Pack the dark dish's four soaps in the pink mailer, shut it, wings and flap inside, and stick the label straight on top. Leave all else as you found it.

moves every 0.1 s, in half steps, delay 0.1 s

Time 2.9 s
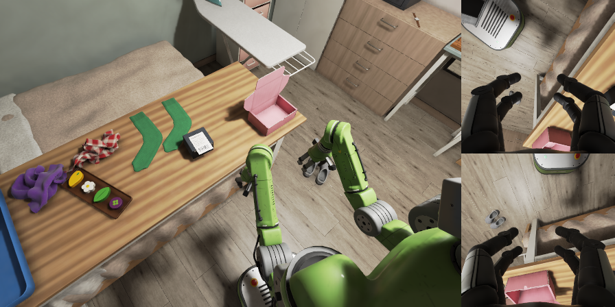C558 R598724378498600508408501461059t518461647i518536647m482536647r482464647e630690309 L533724350502600508407499537057t518537647i518464647m482464647r482536647e544690275

R455500466t500508499i500488498m500488498r500512498e496504492 L483500483503412500500t500499500i500501500m500501500r500499500e500508486
R465500473500500503500t500501500i500498500m500498500r500502500e497498498 L486498485503424500500t500499500e501506491
R480500483500500503500t500501501i500503501m500503501r500497501 L493498493500454500500
Ri500506501m500506501r500494501 L500500497500484500500
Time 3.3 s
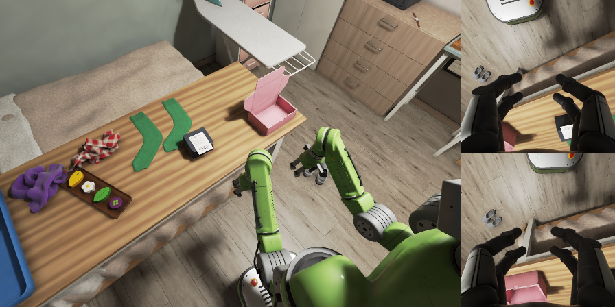C558 R589724372497600509408500462048t518466646i518530646m482530646r482470646e629691306 L529724347497599510403500478054t518535647i518465647m482465647r482535647e544691271

hold
hold
hold
hold
R501496498 L501498496
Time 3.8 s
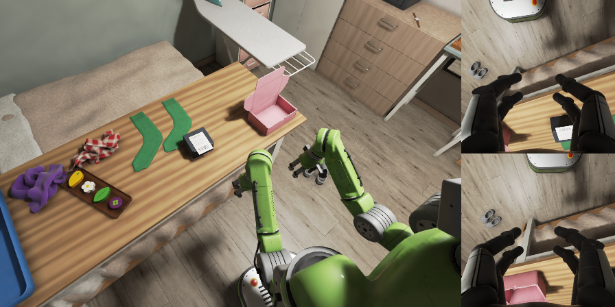C558 R588724372496599509408500462053t518465647i518534647m482534647r482465647e629691306 L529724347497599510403500475054t518535647i518465647m482465647r482535647e544692271

R502496497
hold
L501498498
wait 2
R491500491 L498498496500484500500
